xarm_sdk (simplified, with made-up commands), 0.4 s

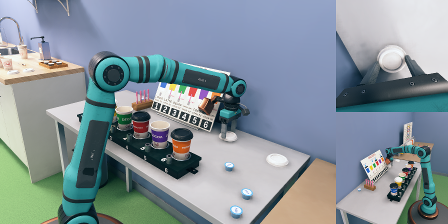R 759 33 28, 0 0 -100, -92 -39 0, 70. Base. Camera 60 -871 572, 37 85 -37, 92 -39 2
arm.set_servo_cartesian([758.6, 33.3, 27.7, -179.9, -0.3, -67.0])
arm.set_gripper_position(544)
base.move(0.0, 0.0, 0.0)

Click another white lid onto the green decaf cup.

arm.set_servo_cartesian([724.3, 48.3, 112.3, -180.0, -0.3, -73.4])
arm.set_gripper_position(468)
base.move(-0.1, 0.1, 0.0)
